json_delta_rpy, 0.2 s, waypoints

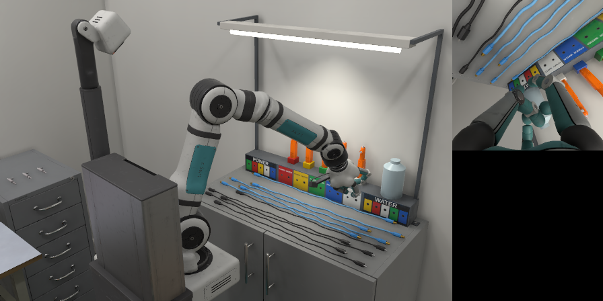R 628 -164 141, 55 0 -83, 83 -1 55, 39, tips 0 28 100, 13 -4 147, 16 22 108, -16 22 108, -13 -4 146. Base. Camera -586 -856 875, 63 67 -39, 72 -70 -3

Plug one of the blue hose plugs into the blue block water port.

{"arm": {"position": {"x": 14.6, "y": -31.4, "z": -6.3}, "rotation": {"roll": -0.2, "pitch": -3.3, "yaw": -7.4}, "thumb": {"thumb_x": 0.0, "thumb_y": -0.1, "thumb_z": 0.1}, "index": {"index_x": -0.9, "index_y": 0.2, "index_z": -0.7}, "middle": {"middle_x": 0.1, "middle_y": 0.0, "middle_z": 0.5}, "ring": {"ring_x": 0.0, "ring_y": 0.1, "ring_z": 0.0}, "little": {"little_x": 0.3, "little_y": 0.1, "little_z": -0.2}}, "base": {"forward": -0.2, "left": -0.1, "turn_left": 0.0}}
